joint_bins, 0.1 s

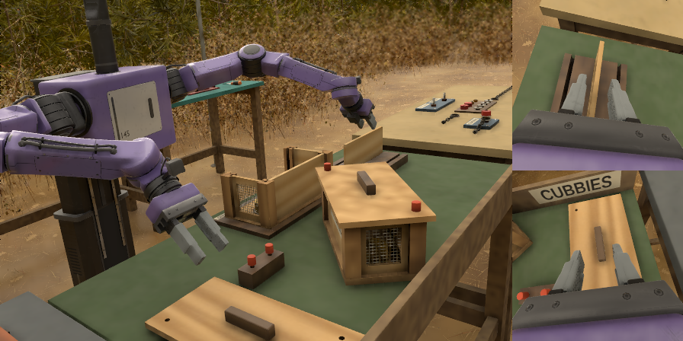R joints 117 77 53 116 27 61 54, 585 -388 152, 73 -17 -67, -23 -97 1, 46. L joints 109 46 49 65 40 90 75, 638 551 158, 17 70 -69, 97 -23 0, 36. Torso joints 747. Base. Camera 1010 -995 528, -44 84 -31, 89 44 -8

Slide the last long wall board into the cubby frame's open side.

128 128 128 128 128 128 128 125 124 127 128 128 128 126 133 97 128 128 128 128
